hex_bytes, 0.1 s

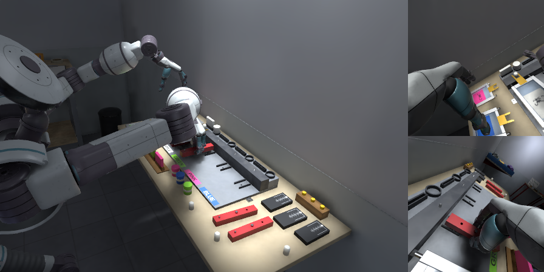R -8 700 1205, 0 100 0, 50 0 -87, 24, tips 21 36 153, 29 80 155, 6 80 154. L -150 493 1498, 0 100 0, -86 0 -51, 119, tips 22 14 152, 30 -130 154, 6 -130 154. Base. Camera 1616, 2 46 89, 100 -4 0

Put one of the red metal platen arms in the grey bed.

81080F80D8007FF81CECB800800800800800800800800800800800800800800800000800800800800800800800800800800800800
